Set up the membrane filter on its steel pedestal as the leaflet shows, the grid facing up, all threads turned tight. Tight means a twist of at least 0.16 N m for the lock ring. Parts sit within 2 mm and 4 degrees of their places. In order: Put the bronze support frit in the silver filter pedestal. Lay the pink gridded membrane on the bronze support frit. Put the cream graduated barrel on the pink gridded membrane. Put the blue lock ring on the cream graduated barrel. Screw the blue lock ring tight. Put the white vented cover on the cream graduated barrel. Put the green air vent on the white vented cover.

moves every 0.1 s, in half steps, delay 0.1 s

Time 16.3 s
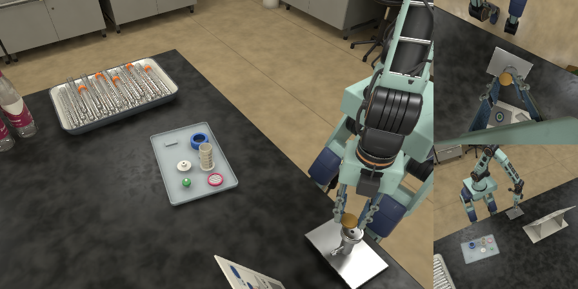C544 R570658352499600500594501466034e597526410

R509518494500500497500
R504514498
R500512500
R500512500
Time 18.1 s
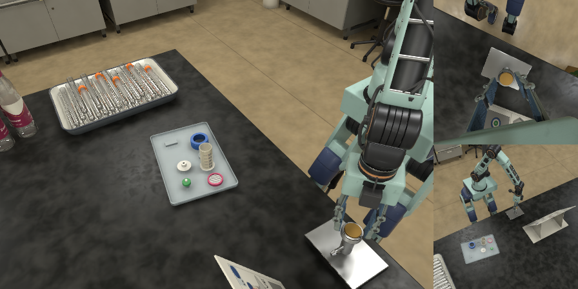C544 R571663351501600500594499466049e595528407

R475450521500496500500
R453452535500494500510
R435470549500492500500
R425492560500490500500
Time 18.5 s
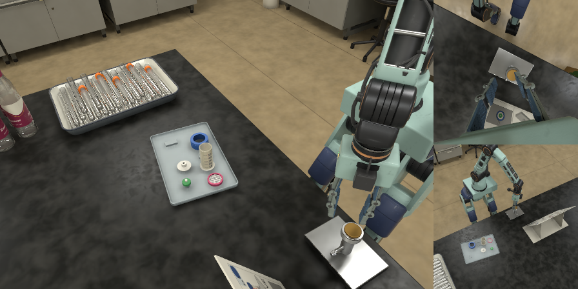C544 R563653357500600499595499469054e596524416

R420510563500490500500
R421520562502490501500
R424526561502490501500
R424530561500490500500
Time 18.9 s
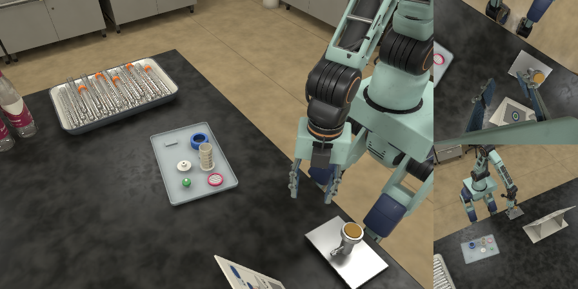C544 R546655371501600500597499477059e589526418

R423532563500490500500
R422532560500490503500
R422532560500490503500
R424532561502490501500
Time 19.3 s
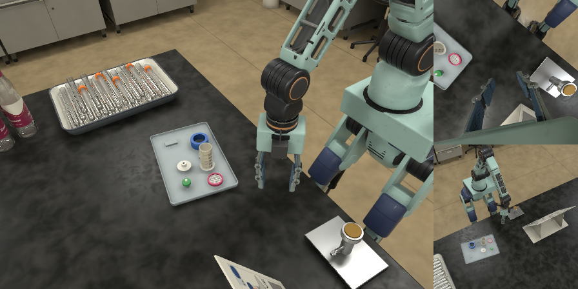C544 R528662384501600499599499485059e578530420

R421534562500490503500
R422534560499490502500e447530511
R422534560499492502500
R424536558500490503500
